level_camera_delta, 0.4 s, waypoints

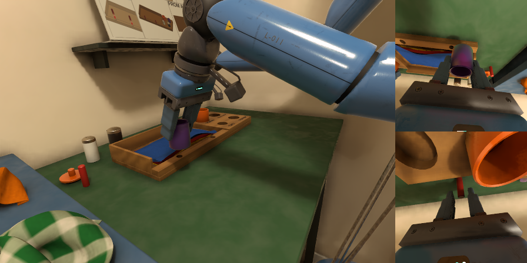R -40 200 846, -44 85 29, -55 0 -83, 31. L -51 135 418, -31 90 29, -67 0 -74, 45. Base. Camera 249, -2 33 94, 100 6 0

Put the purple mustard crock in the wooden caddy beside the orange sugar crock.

R499501500500500500500 L500500500500500500491 B500500500
